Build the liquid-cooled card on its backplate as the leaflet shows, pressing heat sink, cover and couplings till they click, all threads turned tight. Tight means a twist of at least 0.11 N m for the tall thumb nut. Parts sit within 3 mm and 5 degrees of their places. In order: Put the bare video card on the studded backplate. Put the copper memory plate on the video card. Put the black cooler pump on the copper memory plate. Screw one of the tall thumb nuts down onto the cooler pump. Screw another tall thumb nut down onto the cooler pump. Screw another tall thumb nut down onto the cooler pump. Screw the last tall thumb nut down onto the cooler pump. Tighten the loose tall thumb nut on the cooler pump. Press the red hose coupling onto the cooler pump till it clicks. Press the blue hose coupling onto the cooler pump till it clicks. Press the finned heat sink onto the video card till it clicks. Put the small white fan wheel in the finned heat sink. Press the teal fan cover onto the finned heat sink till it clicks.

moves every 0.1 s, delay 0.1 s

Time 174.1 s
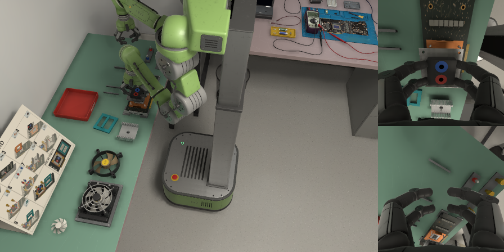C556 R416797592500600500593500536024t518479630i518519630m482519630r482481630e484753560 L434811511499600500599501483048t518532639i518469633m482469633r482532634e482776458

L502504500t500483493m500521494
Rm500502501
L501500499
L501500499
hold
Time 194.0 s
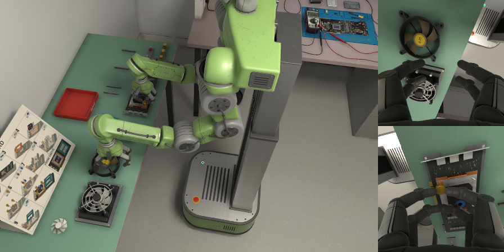C556 R444815506503600506408500540014t518486631i518515631m482506631r482495631e515775511 L422798409500600500600500506061t518538641i518462640m482461640r482539640e494761415

R503501500500512499500
hold
R501501501501500500500
hold
hold
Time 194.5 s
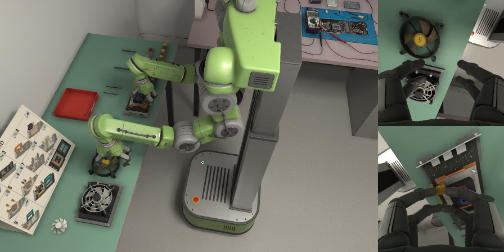C556 R444815505504600506416500554014t518486631i518515631m482506631r482495631e515775511 L422798409500600500600500506061t518538641i518462640m482461640r482539640e494761415

R501499500500500500500
hold
hold
hold
R501500501500498500500i500489494m500490494r500510494
R500501502500492500500t500503498i500495498m500496498r500504498
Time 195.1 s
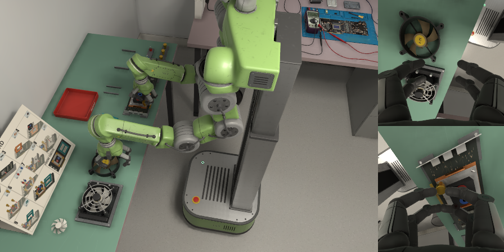C556 R444815505504600506416500554014t518486632i518515631m482506631r482495631e515775511 L422798409500600500600500506061t518538641i518462640m482461640r482539640e494761415

R497501503500473500500t500499500i500501500m500501500r500500501
R494501504500453500500m500502500r500498500
R493501502500444500500t500498500i500503500m500502500r500497500
R492501500500442500500t500497500i500503500m500502499r500497499
R492500498500442500500t500495500i500505500m500504500r500495500
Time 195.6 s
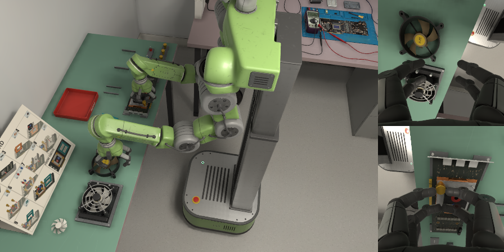C556 R442816506500600507400500496016t518484631i518516631m482508631r482493631e515775511 L422798409500600500600500506061t518538641i518462640m482461640r482539640e494761415

R493499496500442500500i500505500m500509500r500491500
R495499494500443500500t500500499i500502500r500492500
R496499493499442501500i500499500
R498500492499442500500i500497500
R500499492500443500500t500501500
